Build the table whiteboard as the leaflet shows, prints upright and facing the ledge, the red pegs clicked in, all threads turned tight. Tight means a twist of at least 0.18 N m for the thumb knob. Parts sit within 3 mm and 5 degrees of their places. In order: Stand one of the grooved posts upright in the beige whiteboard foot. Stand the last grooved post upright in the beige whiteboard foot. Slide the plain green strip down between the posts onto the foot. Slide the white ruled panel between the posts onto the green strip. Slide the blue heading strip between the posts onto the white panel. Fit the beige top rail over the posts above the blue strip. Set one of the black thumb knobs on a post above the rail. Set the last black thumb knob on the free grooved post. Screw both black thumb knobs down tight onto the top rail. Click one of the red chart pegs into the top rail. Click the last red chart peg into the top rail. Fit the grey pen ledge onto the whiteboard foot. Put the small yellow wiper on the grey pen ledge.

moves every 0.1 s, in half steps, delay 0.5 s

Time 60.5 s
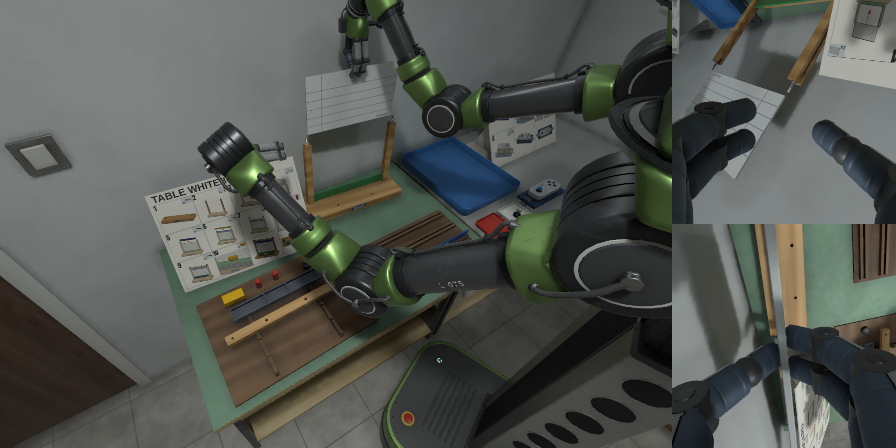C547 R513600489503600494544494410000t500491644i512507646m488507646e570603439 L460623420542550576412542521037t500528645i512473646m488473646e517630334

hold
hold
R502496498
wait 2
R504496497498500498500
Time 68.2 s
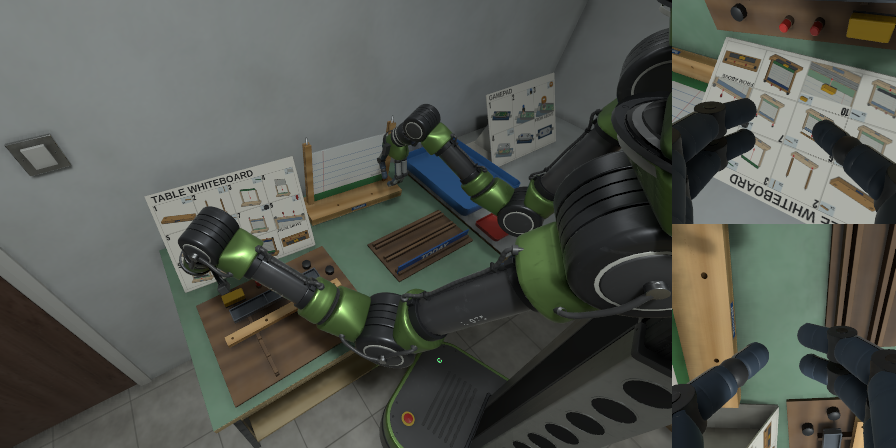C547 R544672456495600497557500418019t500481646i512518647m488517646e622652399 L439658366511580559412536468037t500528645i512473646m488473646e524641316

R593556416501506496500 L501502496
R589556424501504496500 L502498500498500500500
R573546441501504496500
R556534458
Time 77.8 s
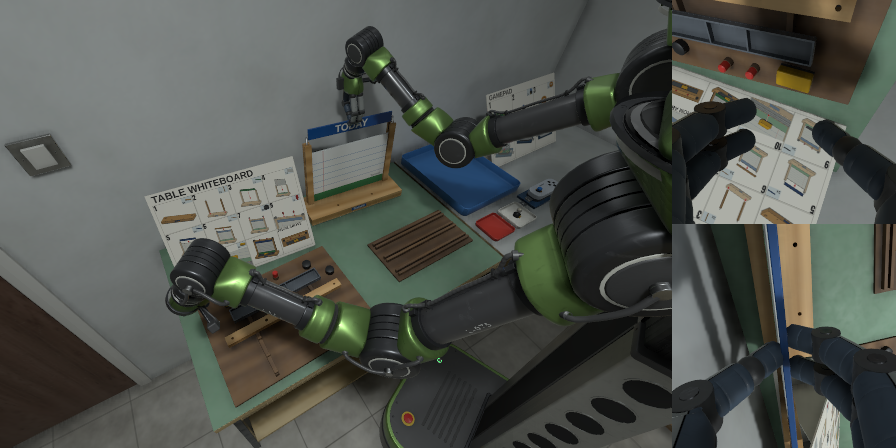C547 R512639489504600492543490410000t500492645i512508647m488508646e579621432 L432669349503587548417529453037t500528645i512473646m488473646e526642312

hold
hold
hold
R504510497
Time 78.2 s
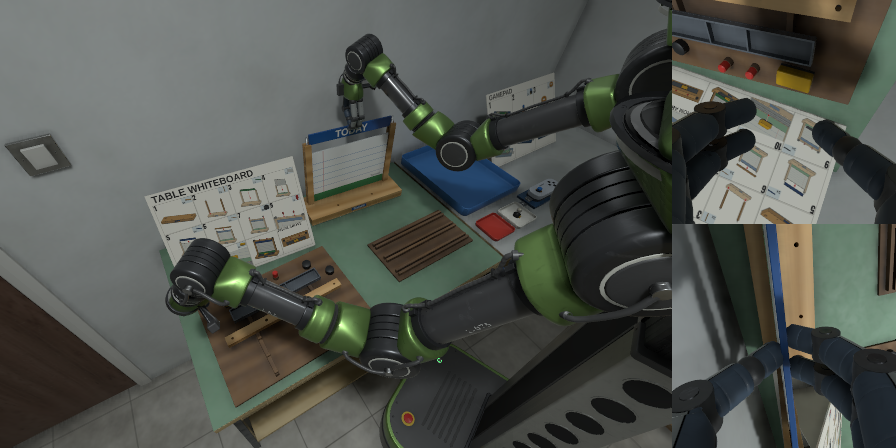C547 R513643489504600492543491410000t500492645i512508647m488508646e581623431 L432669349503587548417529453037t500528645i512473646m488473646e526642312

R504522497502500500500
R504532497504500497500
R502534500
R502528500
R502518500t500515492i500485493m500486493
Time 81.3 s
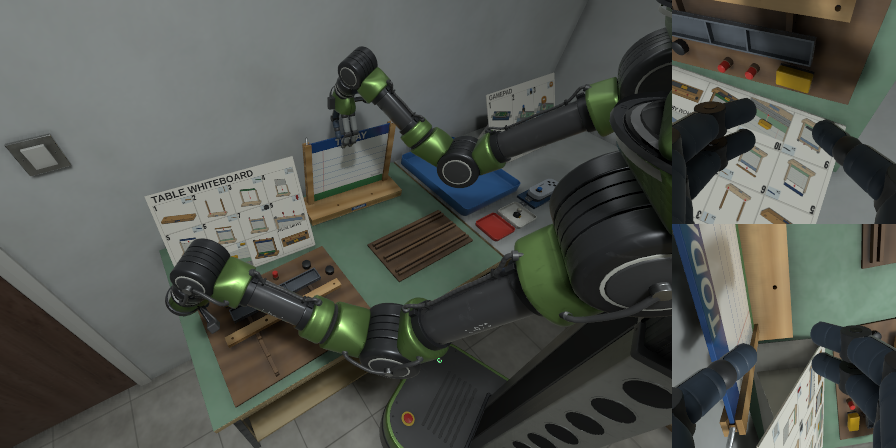C547 R505643467500600493546494411036t500473645i512526647m488526647e580628420 L432669349503587548417529453037t500528645i512473646m488473646e526642312

R469566390499498506500
R464564391497498509500
R462562391497496509500
R458558391497496509500
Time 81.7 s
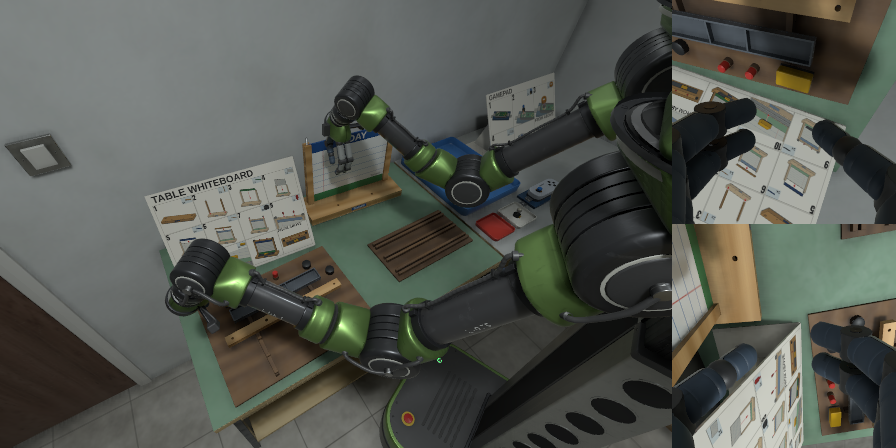C547 R500653447497600492547495412036t500473645i512526647m488526647e583635409 L432669349503587548417529453037t500528645i512473646m488473646e526642312

R456558392497496509500
R455556390497498509500
R455554390498498511500
R459552387498498511500
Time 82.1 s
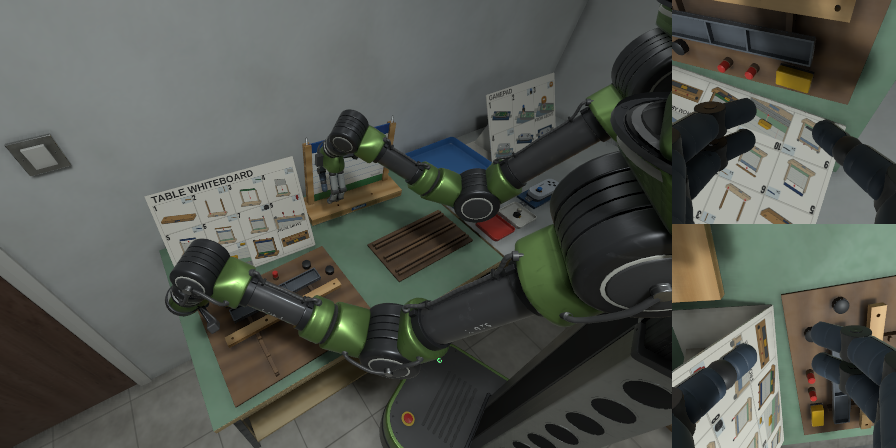C547 R495664429494599492549496413036t500473645i512526647m488526647e586638401 L432669349503587548417529453037t500528645i512473646m488473646e526642312

R461550387497496509500
R465550384497496509500
R466550384497496509500
R471550385497496509500
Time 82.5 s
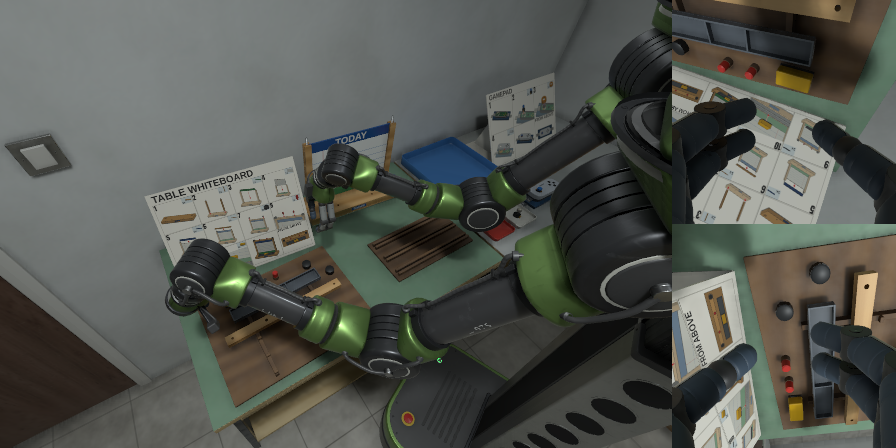C547 R487674410489599491550497414036t500473645i512526647m488526647e586639394 L432669349503587548417529453037t500528645i512473646m488473646e525642312

R476546392497498509500
R484536414497498507500
R489528437
R494514464499498504500
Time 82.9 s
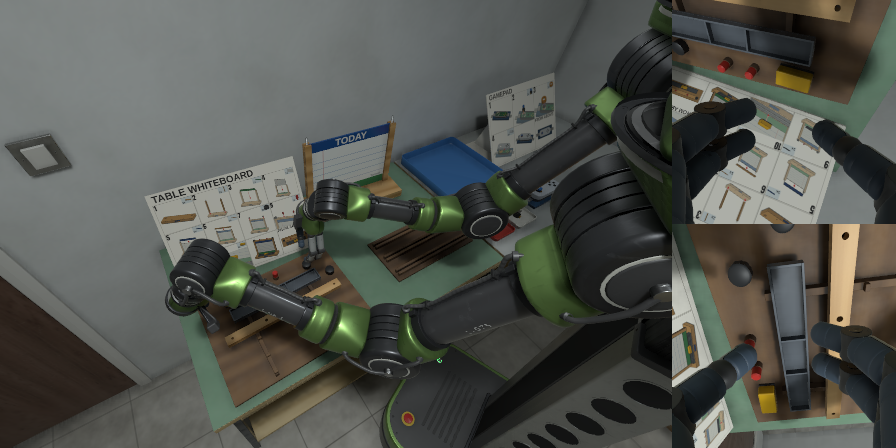C547 R479683391485598489552499415036t500473645i512526647m488526647e583637387 L432669349503587548417529453037t500528645i512473646m488473646e526642312

hold
hold
hold
hold
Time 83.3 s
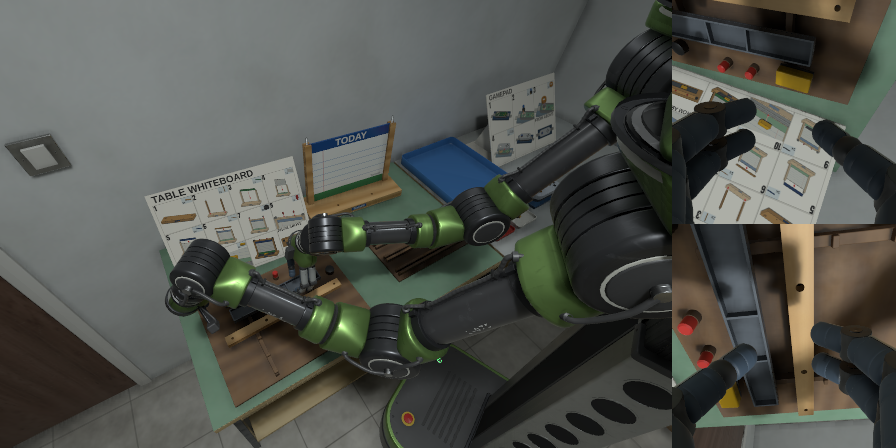C547 R475691373481597488553500415036t500473645i512526647m488526647e580634380 L432669349503587548417529453037t500528645i512473646m488473646e526642312

hold
hold
R504496501
hold
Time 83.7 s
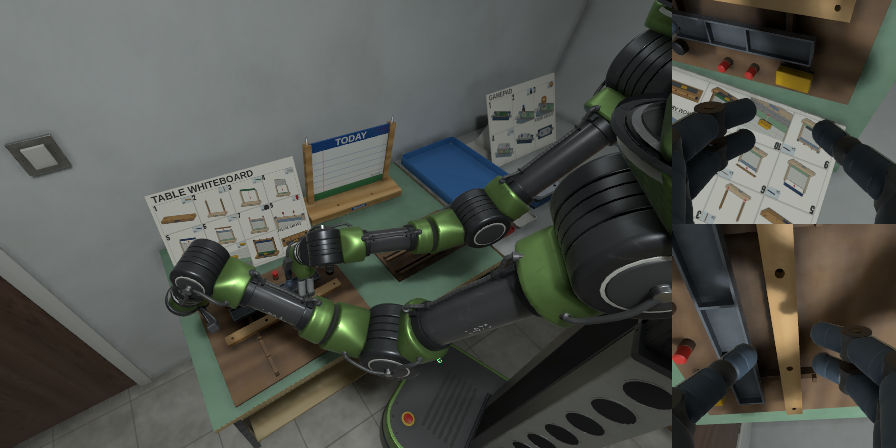C547 R474693369479597487554501416036t500473645i512526647m488526647e580633378 L432669349503587548417529453037t500528645i512473646m488473646e526642312

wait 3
R502516500
R502534500
R504556499
R504568499
R504568499500502500500
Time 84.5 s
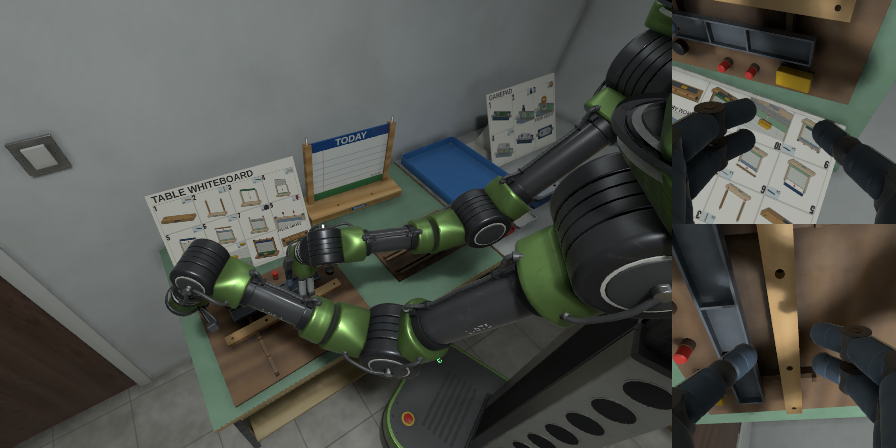C547 R474693369479597487554500416036t500473645i512526647m488526647e580634378 L432669349503587548417529453037t500528645i512473646m488473646e526642312

R504558501
R502542502
R504530501
R502516500
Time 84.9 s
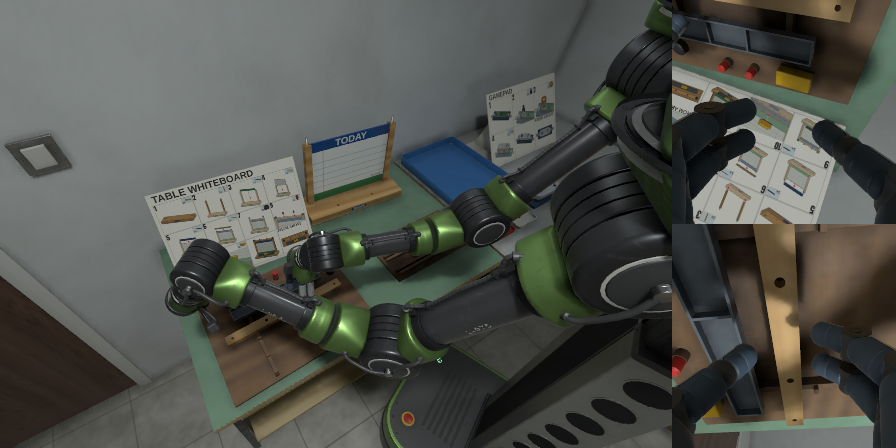C547 R474699369480597487554500416036t500473645i512526647m488526647e579633378 L432669349503587548417529453037t500528645i512473646m488473646e526642312

hold
hold
Rt500504500i500495500m500495500
R504498501t500505500i500494500
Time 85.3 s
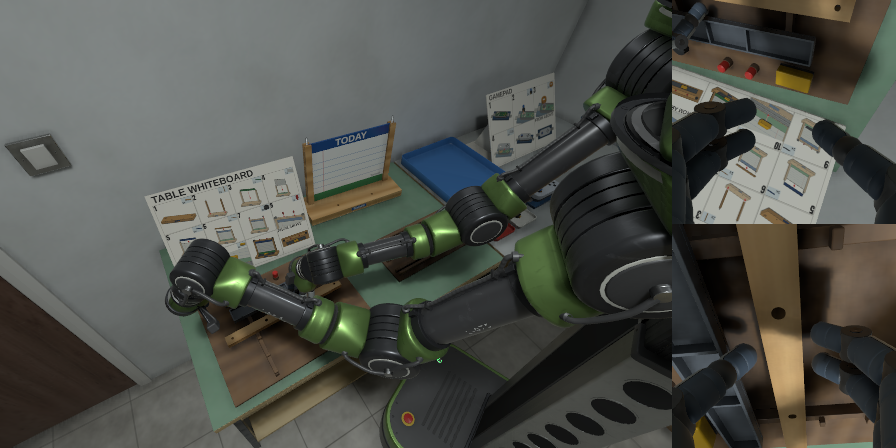C547 R474709369480597488553500415036t500473645i512526647m488526647e577631377 L432669349503587548417529453037t500528645i512473646m488473646e526642312

Rt500505500i500494500m500495500
Rt500505500i500494500m500495500
Rt500505500i500494500m500495500
Rt500502500i500497500m500495500
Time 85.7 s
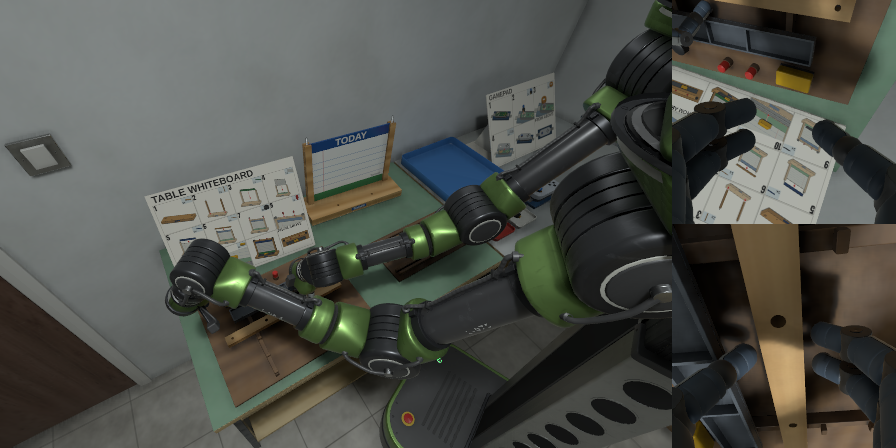C547 R474711369480597488553500415036t500473645i512526647m488526647e576630377 L432669349503587548417529453037t500528645i512473646m488473646e526642312

Rt500503499i500497499m500498499
Rt500509497i500492497m500494498
Rt500516494i500488495m500489496
Rt500517493i500487495m500488495
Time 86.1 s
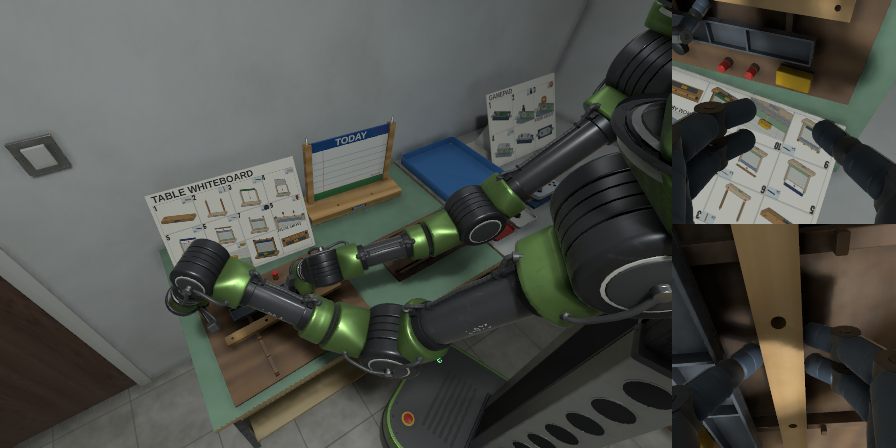C547 R474711369480597488553500415024t500479646i512520647m488520647e576630377 L432669349503587548417529453037t500528645i512473646m488473646e526642312

R502496500i500486495m500487495
R502490500
R502480500
R502460500
R504444501
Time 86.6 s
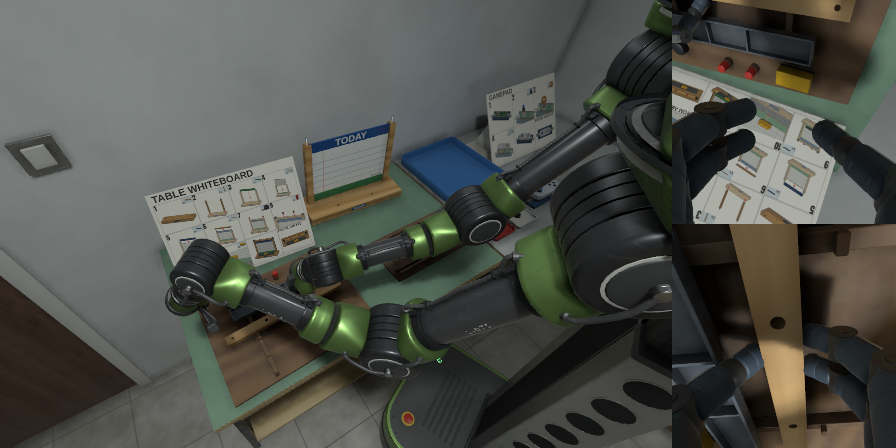C547 R474711369480597488553500415021t500480645i512518647m488518647e576630377 L432669349503587548417529453037t500528645i512473646m488473646e526642312

R504434501
R504440501
R502460500
R502478500
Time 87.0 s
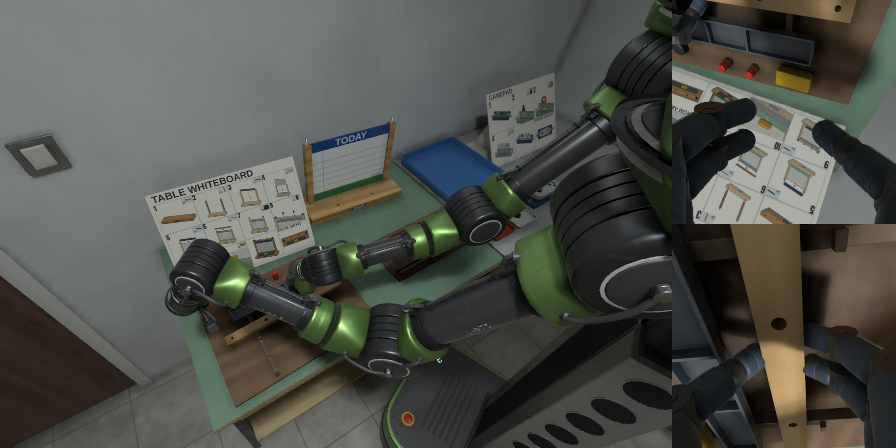C547 R474709369480597488553500415020t500481645i512518647m488518646e576631377 L432669349503587548417529453037t500528645i512473646m488473646e526642312

hold
hold
hold
R507490515
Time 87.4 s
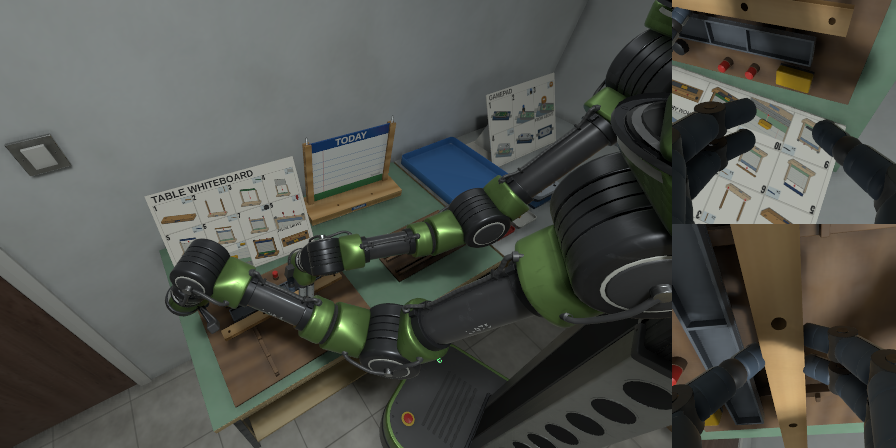C547 R474699369479597488553501415020t500481645i512518647m488518646e579633378 L432669349503587548417529453037t500528645i512473646m488473646e526642312

R512482533498500502500
R519468564496500503500
R525458587497498505500
R530446609497500505500
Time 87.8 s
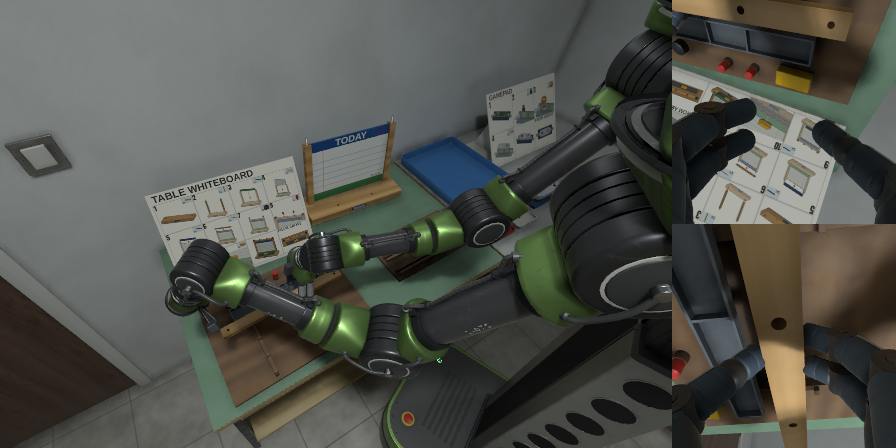C547 R474698369480597488553500415020t500481645i512518647m488518646e579633378 L432669349503587548417529453037t500528645i512473646m488473646e526642312

R536442618497500505500
R538440621497500505500
R540440621497500505500
R542438619497500505500
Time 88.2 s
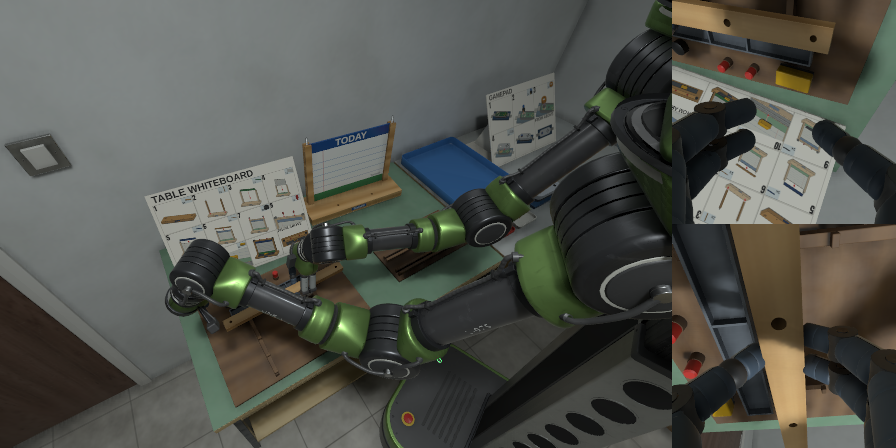C547 R475695375479597487553500415020t500481645i512518647m488518646e582635380 L432669349503587548417529453037t500528645i512473646m488473646e526642312

R544436616
R546432616498500502500
R547430614498502502500
R549428611
